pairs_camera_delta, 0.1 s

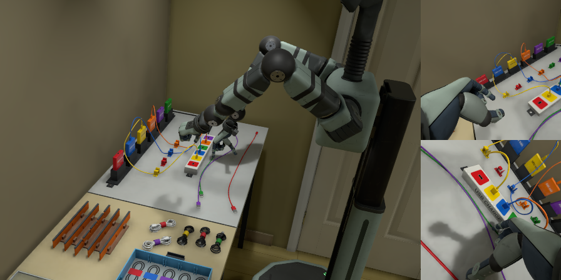R 58 62 1866, 25 89 37, -94 12 33, 61, tips 12 -11 103, 13 89 104, 5 37 62, -8 33 55. L -71 -3 1551, 4 59 81, 97 19 -18, 13, tips 13 -21 104, 13 -58 105, 5 -37 63, -8 -34 56. Base. Camera 945, 10 -88 -46

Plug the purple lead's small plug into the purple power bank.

R: position x=+1 y=+9 z=-3 rotation rx=-0.1 ry=-0.2 rz=+0.0 grip=-1 thumb thumb_x=+0 thumb_y=+0 thumb_z=+0 index index_x=+0 index_y=+0 index_z=+0 middle middle_x=+0 middle_y=+0 middle_z=+0 ring ring_x=+0 ring_y=+0 ring_z=+0 | L: position x=+0 y=+0 z=+0 grip=+1 index index_x=+0 index_y=+0 index_z=+0 middle middle_x=+0 middle_y=+1 middle_z=+0 ring ring_x=+0 ring_y=+0 ring_z=+0 | base forward=+0 left=+0 turn_left=+0.0
